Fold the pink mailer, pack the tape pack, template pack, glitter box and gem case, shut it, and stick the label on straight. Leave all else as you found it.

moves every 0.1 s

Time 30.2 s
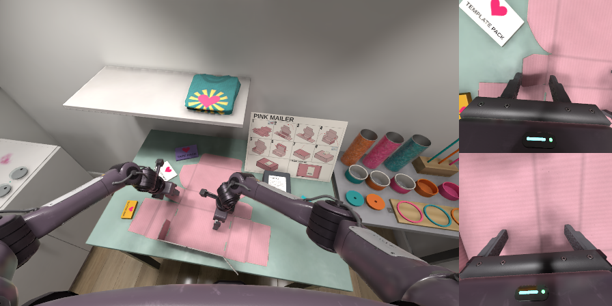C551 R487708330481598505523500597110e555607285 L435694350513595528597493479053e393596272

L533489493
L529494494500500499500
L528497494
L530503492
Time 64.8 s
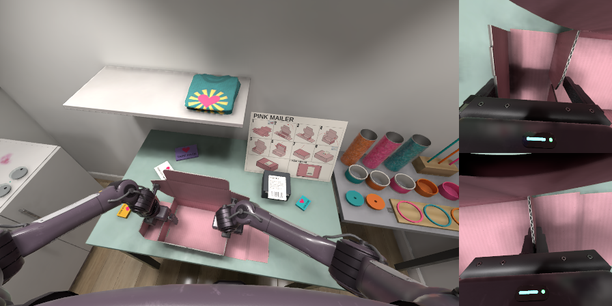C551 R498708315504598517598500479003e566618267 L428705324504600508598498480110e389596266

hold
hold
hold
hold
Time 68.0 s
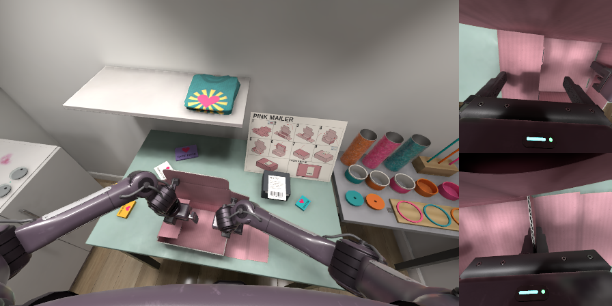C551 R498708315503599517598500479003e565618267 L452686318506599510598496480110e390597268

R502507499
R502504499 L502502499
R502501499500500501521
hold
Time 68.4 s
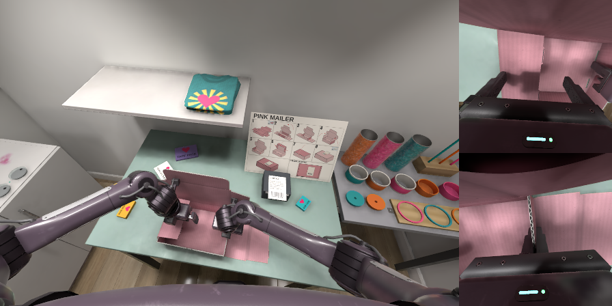C551 R498707314503599516598500479003e566618266 L452686317506599510598496481110e390596267

R502501499
hold
hold
hold
R501500498
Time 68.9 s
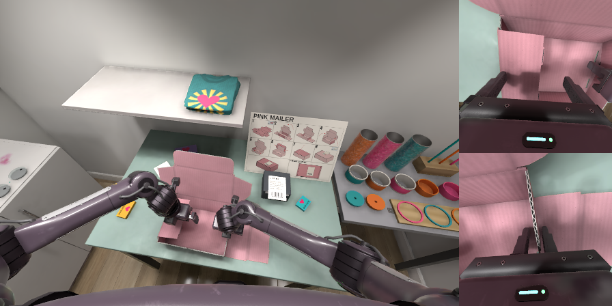C551 R498708314503599517598501479024e566618266 L452686317506599510598496481110e390596267

R501496494497500500500e498501501
R500492489494499501500
R498489487492498502500
R498490487492499502500
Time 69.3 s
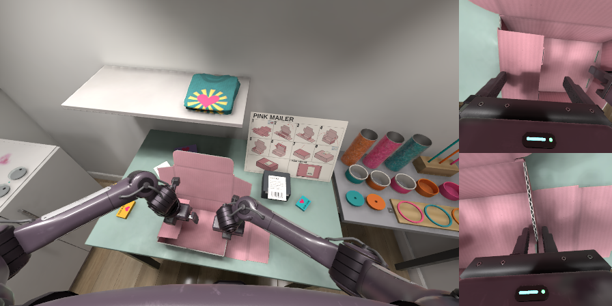C551 R498704310501600509598501481024e565619264 L452685317506599510598496481110e390596266

R499493492
hold
hold
R501500500500500500476
hold
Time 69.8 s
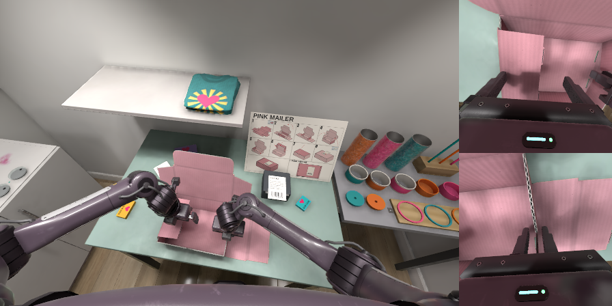C551 R498703308500600505598501481024e564620262 L452685317506599510598496481110e390596266

hold
R500500499
hold
hold
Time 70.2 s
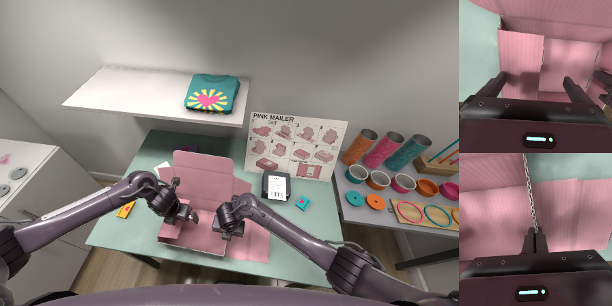C551 R498703308501600505598500481003e564620262 L452685317506599510598496481110e390596266

R500501499
R500504499
R501508499
R501512499
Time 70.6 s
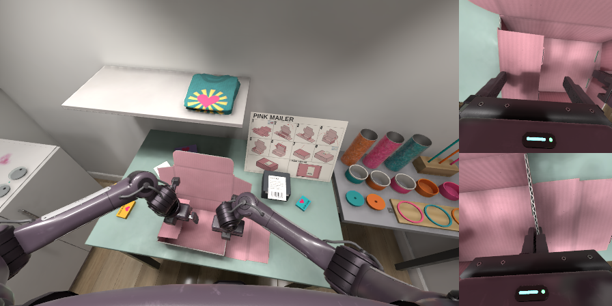C551 R497704308501600504598500481003e563620263 L452685317506599510598496480110e390596267

R502514498
R503518497 L501502499500500499500
R504521497
R503519498
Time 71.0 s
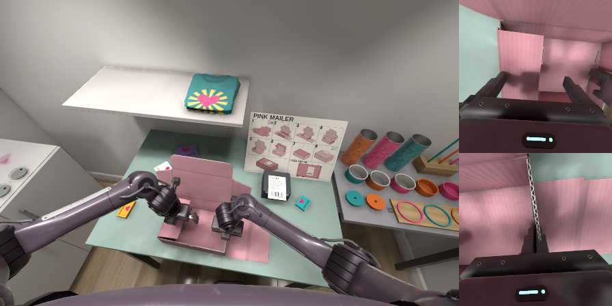C551 R497707309501600504598500481003e562619264 L452686318506599511598496480110e390596267

R503516498
hold
R503513499
hold
hold
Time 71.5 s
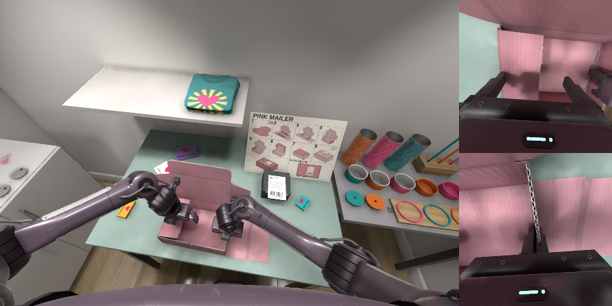C551 R497708309501600505598500481003e562619265 L452686318506599511598496480110e390597268

L508507498503499499500
L514513498506499499495
L517520499509500500500
L515526501511500502500
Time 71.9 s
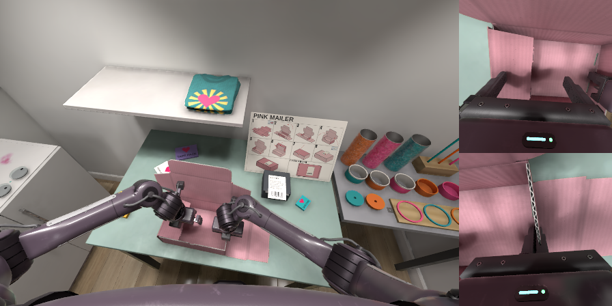C551 R497708310501600505598500481003e562619266 L457690318504598520598500480110e391599266

L501524505512500504500
L492520507512501504500
L485517509512501504495
L482515510512501504500
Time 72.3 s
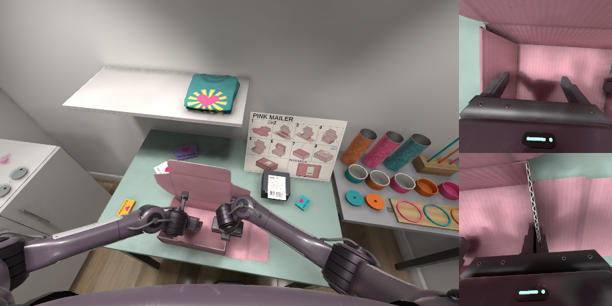C551 R497708309501600505598500481003e562619265 L455699320497593537597511480099e391600264

L483513510511501505495
L484512510509501505500e500497506
L482510509508501503495e499496506
L477510509508501502500
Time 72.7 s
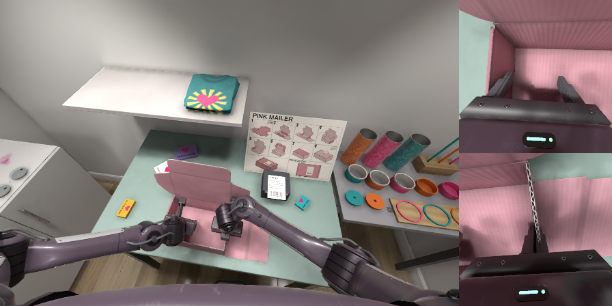C551 R496708310500600505598501481003e561619266 L450702323493586550596519480085e390598266

L475507508505500501495
R506513498 L472504508
R508513498 L473502507500499500495
R511513497 L471501507
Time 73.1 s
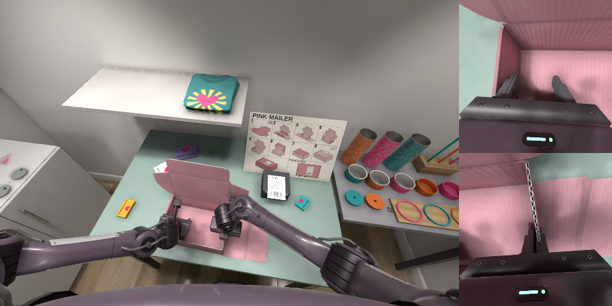C551 R495708310500600505598501481003e561619265 L446702324494584554596520480064e388597265

R512513497 L471500507500499501495
R514513496 L470499508
L474500507500498503495
L476501506
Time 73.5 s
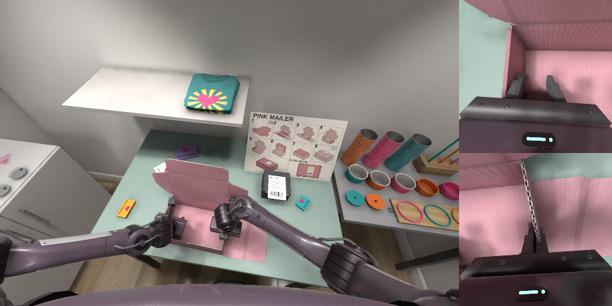C551 R495708309500600505598501480003e561619265 L442702325496585553596518479041e386594263

L482507505501498503495
L482512505
L486517503500499503495
L484520503
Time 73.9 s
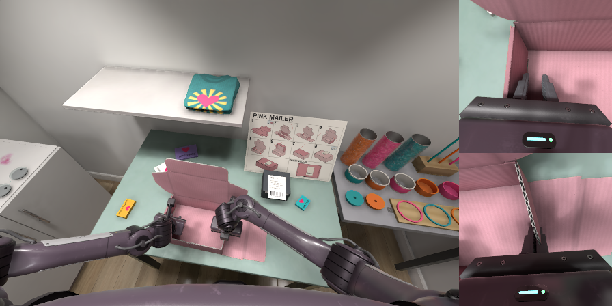C551 R496708310500600505598501480003e561619266 L441704326494584554596520481024e387596264

L488517502499499502496
L489517501
hold
L491514502
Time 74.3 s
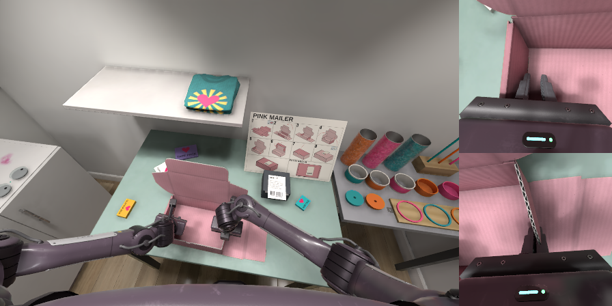C551 R496708310500600505598501480003e561619266 L440706326491584553596522482020e389597265

hold
L491514502
L492513501
R509513497 L497510500
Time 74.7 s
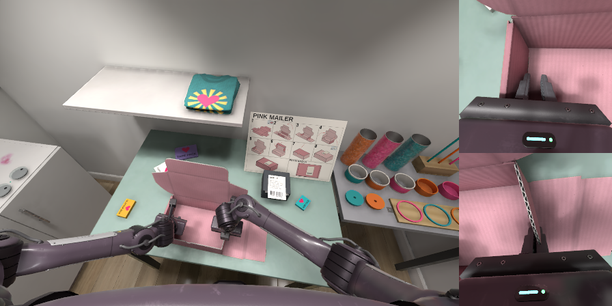C551 R496708310500600505598501480003e561619266 L440706326491584553596522482020e389597265

R507513497 L503505499
R506513497 L509501498
R505513497 L514497498e502500504
R505513497501499500500 L514498498
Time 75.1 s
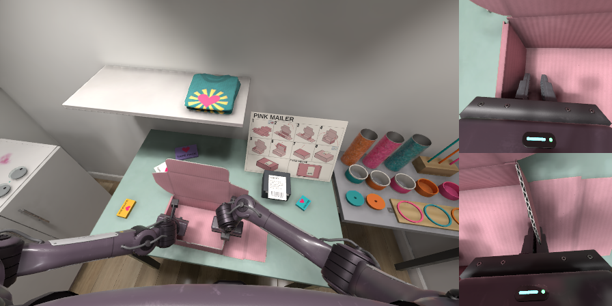C551 R497708309500600504598501480003e562619265 L444705325491584553596522481020e390597265

hold
L501499499
hold
L501498500500500499522
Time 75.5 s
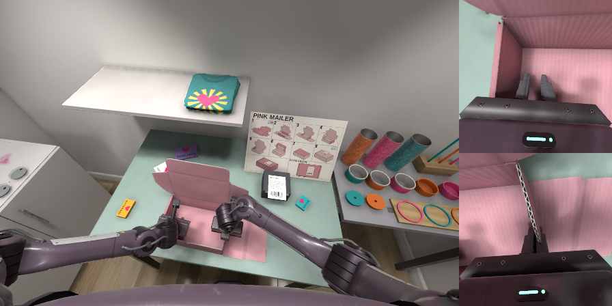C551 R496708309500600504598501480003e562619265 L444704325492584553596521481020e390597265

L502490501499501499500
L503479501498501499500
L505466500495500497500
L507458497493499494500
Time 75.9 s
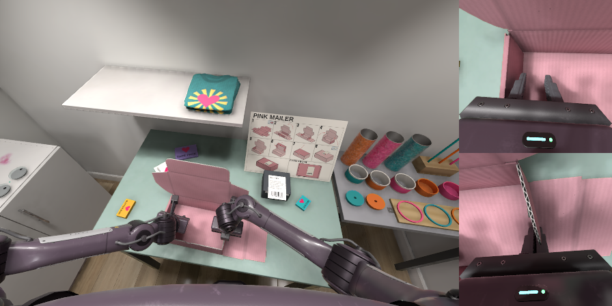C551 R496708309500600504598501480003e562619265 L445696325495586550596518480041e385593263

L505459497493499493500
L502466497494499494500e487482496
L492478500496499495500
R505512497 L482489504497500495500
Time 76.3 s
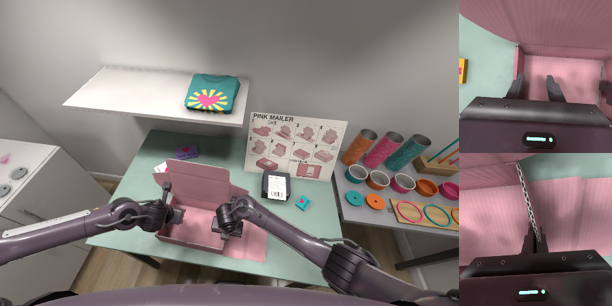C551 R496708309500600504598501481003e562619265 L445681324502590543598507480042e379585261

R505510497 L476497505498500495500
R505507497 L475502505499500496500
R505504497 L483513503
R505502498 L493525501500500499500
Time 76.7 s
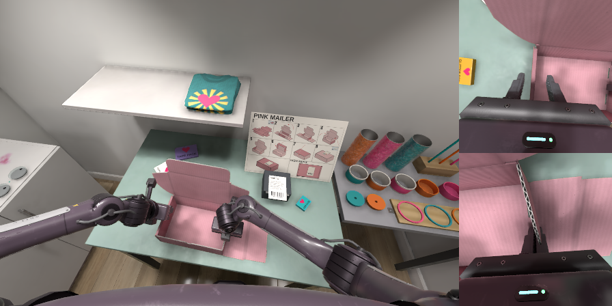C551 R497708308500600505598501480003e563619264 L436683325508591541598501480042e376580257

R502501498 L500534499
R498501499 L501538498
R494502499 L501535498
R493502500 L500528499
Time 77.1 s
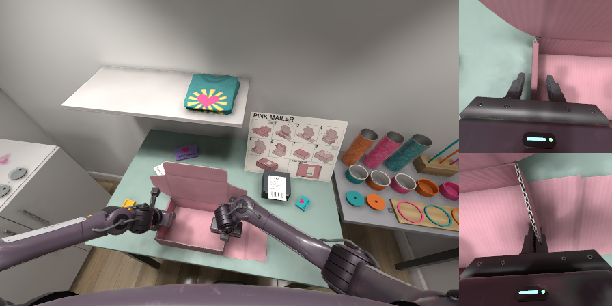C551 R495708308501600505598500481003e561619264 L435698325508591541598500480042e380588258

L500516499
hold
hold
R501501499500500501528 L501499499500500500467
hold
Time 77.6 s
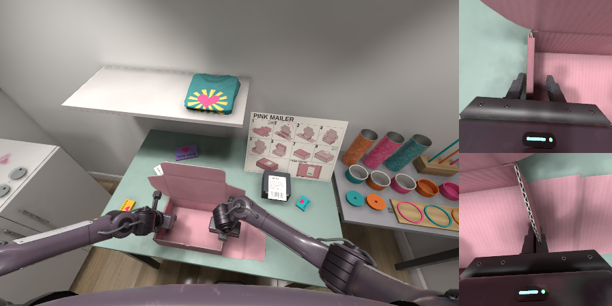C551 R494708309501600505598500481003e561619264 L435703325508591541598500480042e382591258

hold
hold
hold
hold
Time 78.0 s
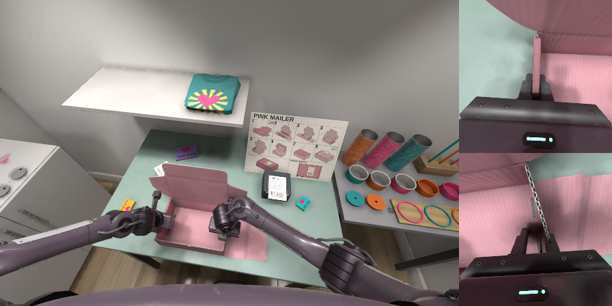C551 R494708309500600505598501481030e561619264 L435703325508591541598500480011e382591258

R502500498 L501500499
R502490498 L501503499
R502476499e501501498 L501507498
R500462500 L501510498e505504505
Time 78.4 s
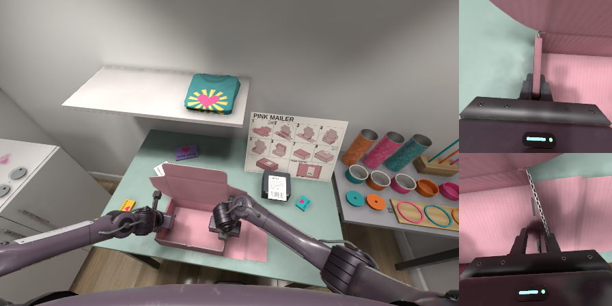C551 R494703308500600505598501481031e561620263 L435703326508591541598500481010e382591258

R501454500500500500540 L501512498
R506453498502499500540e480512469 L501512499
R515458497504499500540e478515454 L501512498
R531476494507498499540e509509458 L500512498
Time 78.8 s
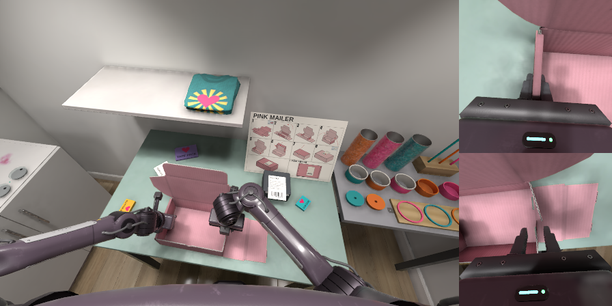C551 R497683308499600508598502482031e555624251 L435705326508591541598500481010e383592260

R544491492510497499540e552499473
R549498490511496499540
R546502489510496500540
R538513491503496501540
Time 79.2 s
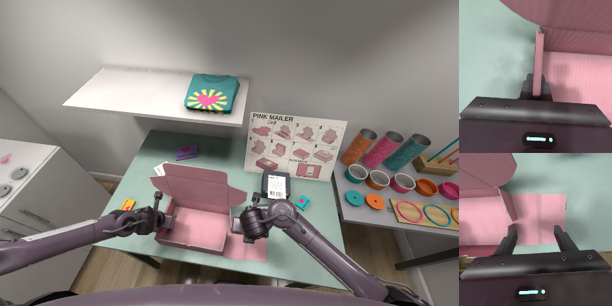C551 R516681304500597523599503488074e584619246 L434706327507591540598501481010e383593261

R528524493496497501536
R515532496490498501500
R505536499486499502500e485507509
R500532500486499502500
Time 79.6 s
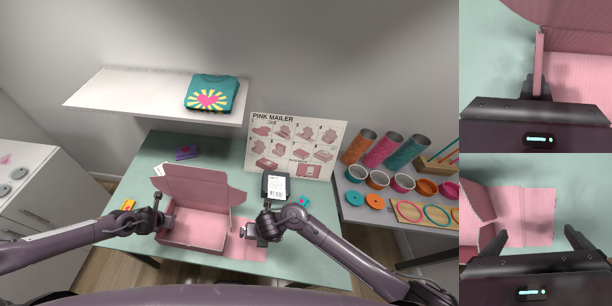C551 R524694302496599511599505491110e589616248 L434706326507591540598500481010e383592261

R500524500489499501500
R499514499494500500500
R499504500498500500500
hold
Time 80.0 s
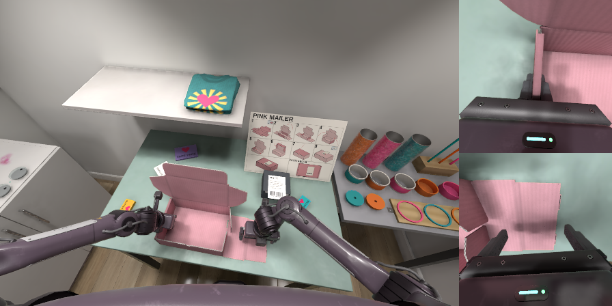C551 R524701302495600500599505491110e583618251 L434706326507591540598500481010e383592261

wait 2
R500500500
R500500499
R500499499
hold
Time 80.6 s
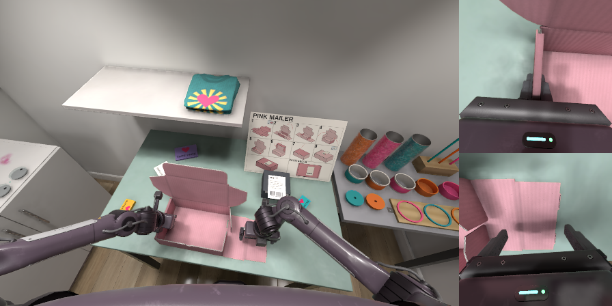C551 R524701302495600500599505491110e584618251 L434706326507591540598500481010e383592261

hold
hold
R491500503501501500500
R481499508502503500500
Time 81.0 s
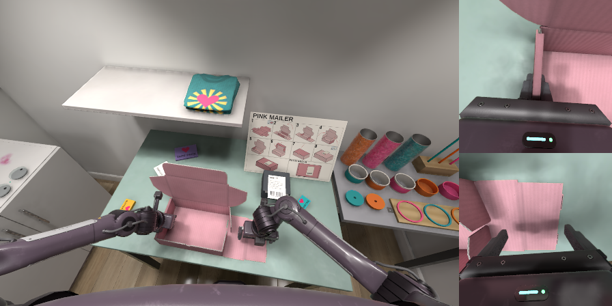C551 R521701303495600501599505490110e583618251 L434706326507591540598500481010e383592261

R473499511502504500500
R470499512503504500500
R472498511503504500500
R480498509502503500500
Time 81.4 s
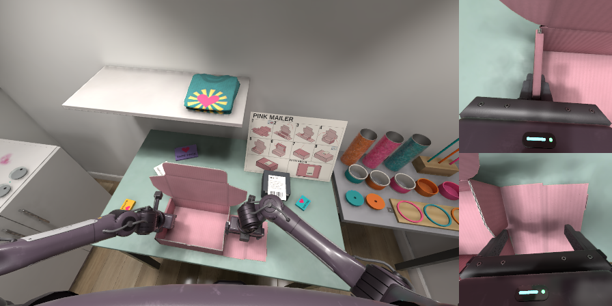C551 R510700307496600505599505485110e575621255 L434706326507591540598500481010e383593261

R497499504501501501500
R514500498500499500500
R528501491498496500500
R533501487497494500500e524494492
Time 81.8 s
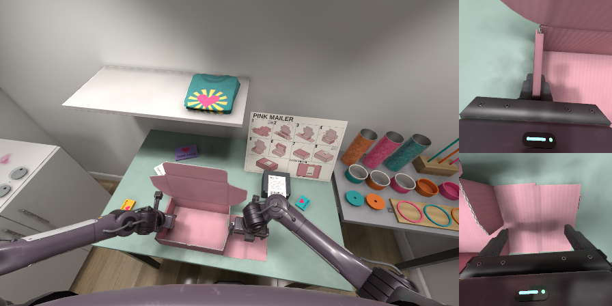C551 R516700305495600503599506488110e577620253 L434706326507592540598501481010e383593261

R530502486498494499500
R522501491499496499500
R512500495
hold
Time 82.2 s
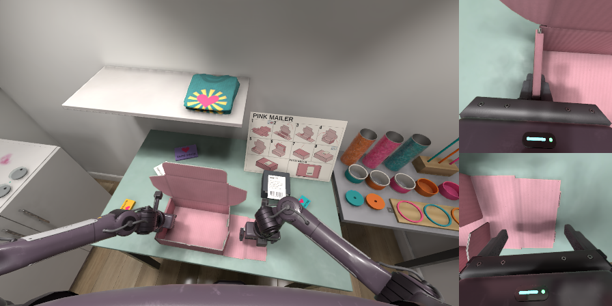C551 R524701302495600501600505493110e584618251 L434706326507592539598501481010e383593261

hold
hold
R494502504505502499500
R489504508512504499500
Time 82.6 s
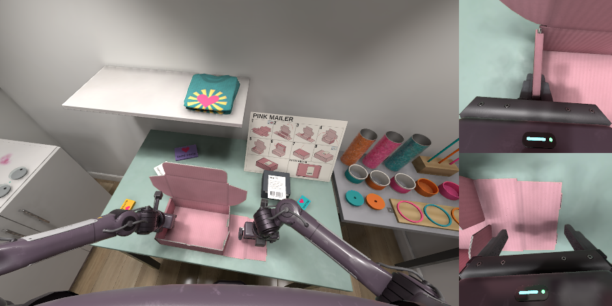C551 R523701303496600506600504491110e585618250 L434706326507592539598501481010e383593261

R486505509515506499500
R484504509516506499500
R480503509514505499500
R476502508511503499500
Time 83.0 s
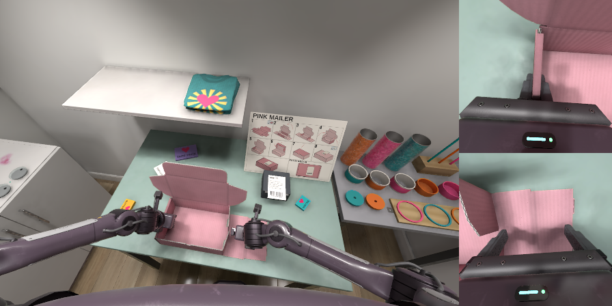C551 R515703307499596527599505484110e588615253 L434706326507592539598501481010e383593261

R474501506506502500500
R480500504503501500500
R496499501500500500500
R513499497498499501500
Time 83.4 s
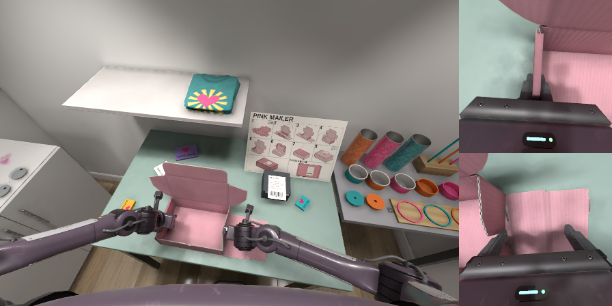C551 R511703308500595530598505483110e584616256 L434706326507592539598500481010e384593261

R525500494494498501500
R527500493491497501500e510499486
R522500493488495501500e501502489
R517501493486494501500e491506492
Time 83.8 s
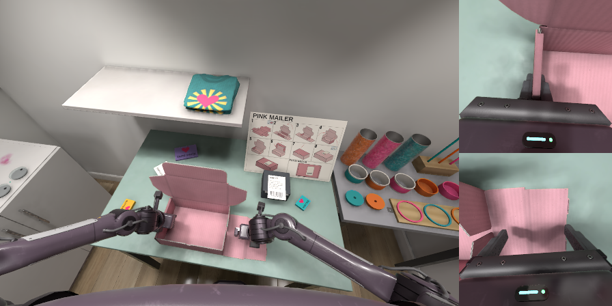C551 R520703305497599516599505489110e588616250 L434706326507592539598501481010e383593261

R513501492485494501500e485508497
R511500493487495500500
R506500496492497500500
R502500498
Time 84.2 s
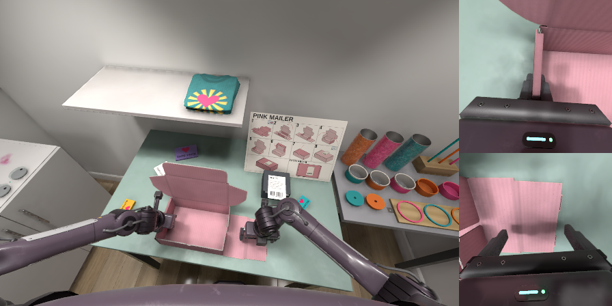C551 R524703303495600500600505494110e583619250 L434706326507592539598501481010e383593261

hold
hold
R499506501
R499512501
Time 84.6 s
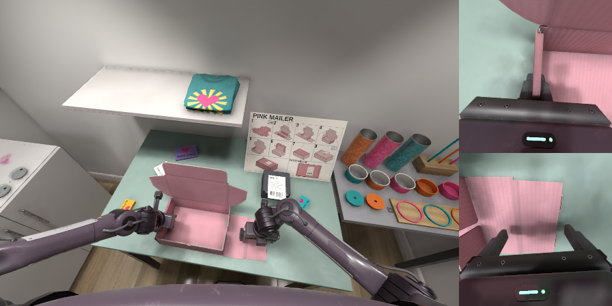C551 R524705303495600500600505494110e583619250 L434706326507592539598501481010e383593261

R499513501
R498510500
R495505500
R490502501
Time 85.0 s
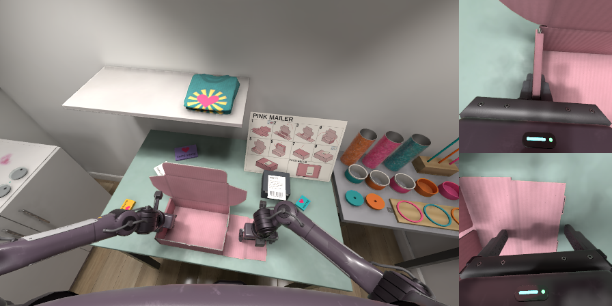C551 R524708303497600500600503494110e581619251 L434706326507592539598501481010e383593261

R486502501
R484501502
R487501501
hold
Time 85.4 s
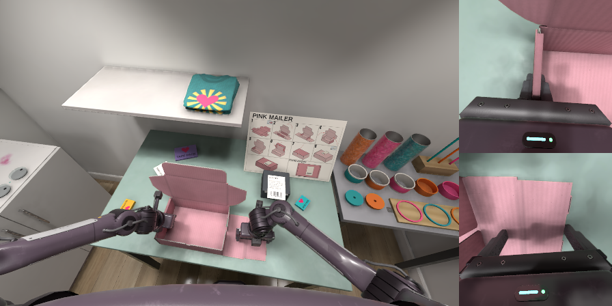C551 R521708304498600500600502493110e578620252 L433706327507592539598501481010e383593261

R491501501
hold
R491501501501499503500
R491500502504499502500
R491499502508499502500
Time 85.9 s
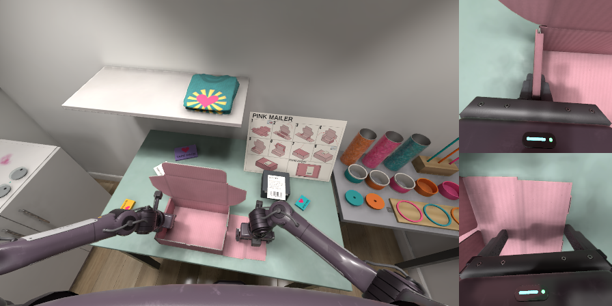C551 R521708304498600502600502493110e579619252 L433706327507592539598501481010e383593261

R490499501510499502500
R490498501510500502500
R490498501509500502500
R490498501509501502500
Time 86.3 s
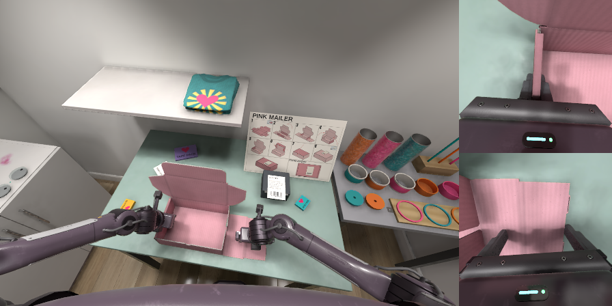C551 R521708304499599516600502493110e586617251 L433706327507592539598501481010e383593261

R490497501510501502500
R491496501509502503500
R491493503506506508500
R491489505504509512500
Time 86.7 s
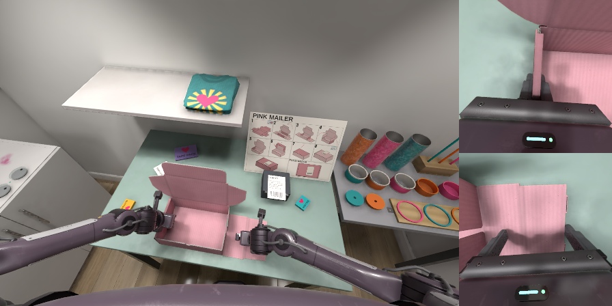C551 R521707305497596527599506487110e591614250 L433706326507592539598501481010e383592261

R490484504500505512500
R488480501497499509500e505497496
R485478501496498504500
R483479502496498500500
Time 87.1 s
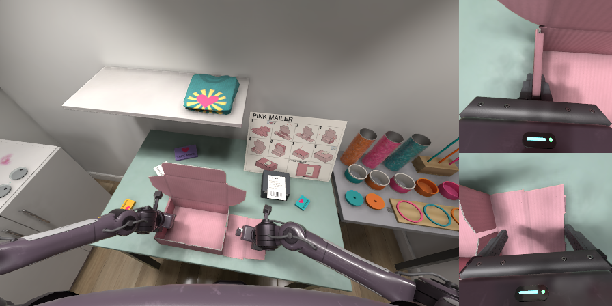C551 R519700305490596525597515483110e593613248 L433706327506592539598501481010e383593261

R480481503496498499500
R478483503496499500500
R476485504
R476489504498499501500
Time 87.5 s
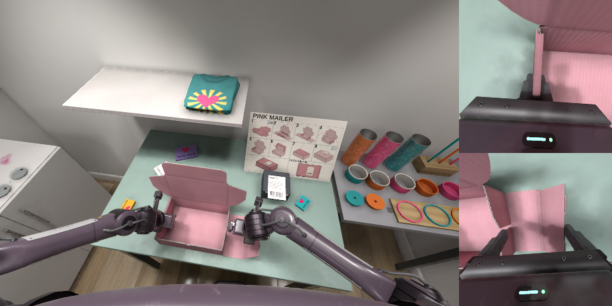C551 R512692307492598519598511484110e585618248 L434706327507592539598501481010e383593261

R478501503497499500500
R481515502495500498500
R485523502494500498500
R489525502495499498500
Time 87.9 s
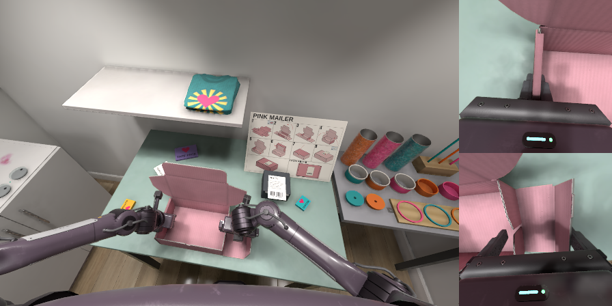C551 R505697308495599512598507483110e574621252 L434706326507592539598501481010e383593261

R493523500497499499500
R495518501
R495510500
R492503501
